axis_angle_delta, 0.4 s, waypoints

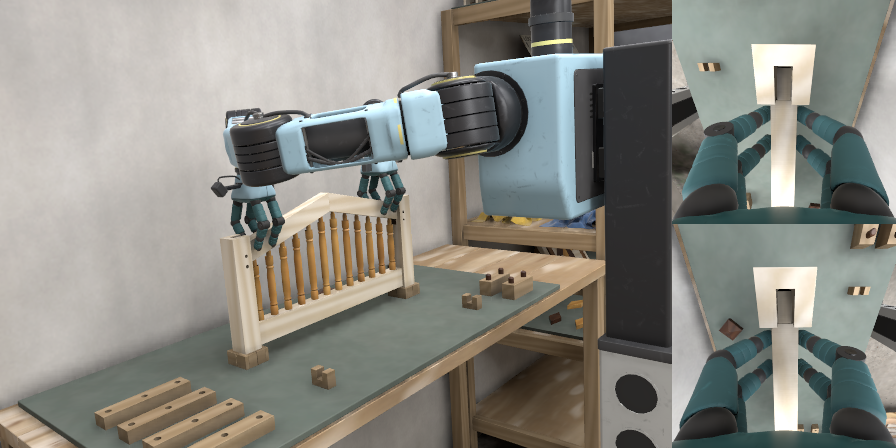R 563 -164 243, -2 0 -100, -100 -1 2, 18, tips 19 -16 131, 19 18 131, -19 18 131, -19 -16 130. L 558 216 243, -2 0 -100, 100 1 -2, 18, tips 19 17 130, 19 -17 131, -19 -17 131, -19 17 131. Base. Camera -409 972 485, 69 -70 -18, -72 -69 -8

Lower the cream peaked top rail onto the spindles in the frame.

right position: 0.0 0.0 -1.6; rotation: 0.07 -0.41 -0.91 0.2; gripper: 0.4; thumb: 0.0 1.2 -0.5; index: 0.0 -1.8 -0.8; middle: 0.0 -1.8 -0.8; ring: 0.0 1.7 -0.7
left position: 0.0 0.1 -1.6; rotation: 0.55 -0.54 0.64 0.1; gripper: 0.3; thumb: 0.0 -1.2 -0.4; index: 0.0 2.1 -0.9; middle: 0.0 2.1 -0.9; ring: 0.0 -1.9 -0.8
base: 0.0 0.0 0.0
